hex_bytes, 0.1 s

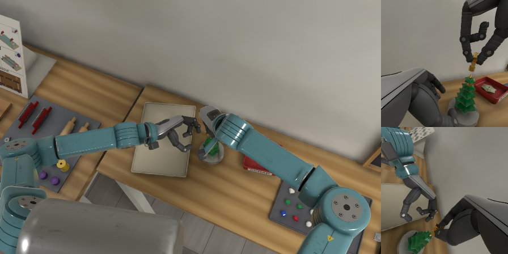R -10 974 471, -1 100 4, -40 -4 92, 0, tips 15 37 124, 17 54 125, 6 45 62. L -62 1068 488, 67 69 -27, -44 8 -89, 26, tips 18 -20 115, 16 -78 119, 6 -44 88. Base. Camera 2038, -6 89 44, 100 7 0

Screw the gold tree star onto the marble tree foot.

800800800800800800FE78008008008008008008008008008008008008008008001087E98427EF81D7DC8008086F481C800800800
